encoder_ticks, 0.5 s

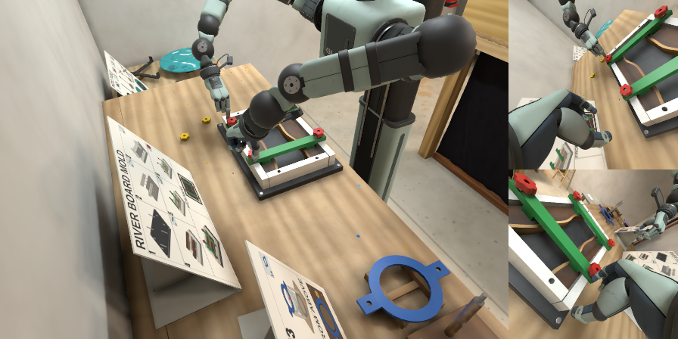R joints 126 33 31 104 7 -32 -100, 464 -119 92, 1 1 -100, -3 100 1, 36, tips 12 5 105, 11 71 105, 5 37 62, -8 34 55. L joints 135 48 38 102 27 -33 -93, 500 197 171, 0 0 -100, -35 94 0, 24, tips 13 -14 105, 12 -65 106, 5 -37 62, -8 -34 55. Torso joints 743. Base. Camera 670 763 681, -22 -69 -69, -92 37 -7
3479,2421,2398,3236,2130,1681,909,36,12,5,105,11,71,105,5,37,62,-8,34,55,3585,2591,2482,3214,2355,1671,995,24,13,-14,105,12,-65,106,5,-37,62,-8,-34,55,743,0,0,2048

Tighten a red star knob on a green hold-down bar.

3469,2405,2434,3278,2144,1729,934,38,13,5,105,14,75,106,5,37,62,-8,34,55,3579,2588,2482,3209,2352,1671,994,24,13,-14,105,12,-65,106,5,-37,61,-9,-34,55,744,0,0,2048
